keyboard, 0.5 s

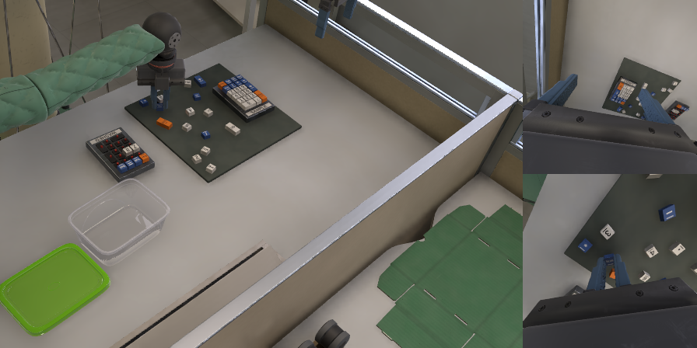R -111 1049 1223, 0 100 0, 98 0 18, 16. L 280 803 1285, 0 100 0, -61 0 -79, 110. Camera 1088, 10 72 69, 99 -13 0

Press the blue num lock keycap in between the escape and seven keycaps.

R> a9 r20 s53 e46 x5
